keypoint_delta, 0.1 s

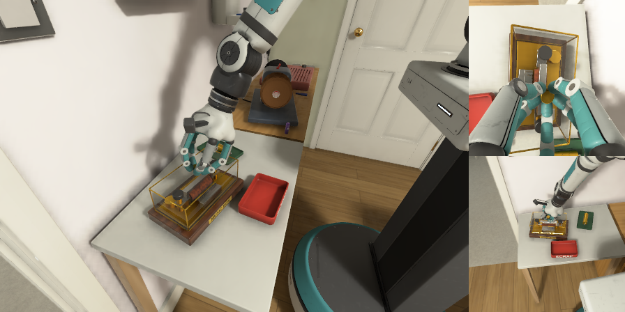R -80 323 403, -37 91 -19, -18 13 97, 16, tips 0 -16 147, 16 -5 147, 9 13 146, -10 14 147, -16 -5 147. Camera 443, 1 59 81, 100 -2 0

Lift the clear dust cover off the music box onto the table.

R500488501497503514503499485t500509496i489503494m495493495r506491495l510502495
